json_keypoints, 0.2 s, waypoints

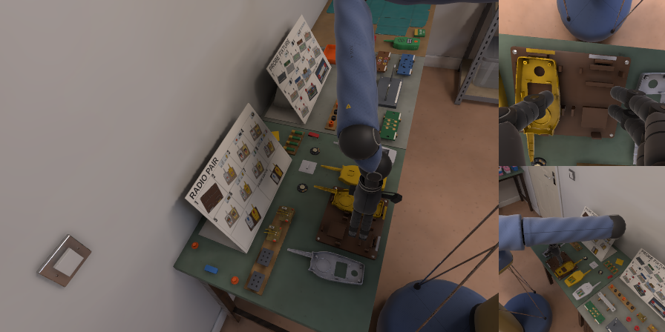R 447 -143 72, 0 1 -100, 15 99 1, 84, tips 0 -54 177, 15 52 178, -15 52 178. Base. Camera 541 371 979, 26 -57 -78, -96 -24 -15
{"arm": {"points": [446.7, -144.5, 191.9, 438.5, -194.4, 71.2, 454.7, -91.6, 72.5], "thumb": [0.0, -54.3, 176.8], "index": [15.2, 52.4, 178.1], "middle": [-15.2, 52.3, 178.0]}, "base": [0.0, 0.0, 0.000]}

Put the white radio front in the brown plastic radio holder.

{"arm": {"points": [462.5, -78.9, 191.5, 455.0, -130.1, 71.2, 467.6, -26.0, 71.8], "thumb": [0.0, -55.2, 176.8], "index": [15.2, 52.8, 178.1], "middle": [-15.2, 52.5, 178.0]}, "base": [0.0, 0.0, -0.001]}
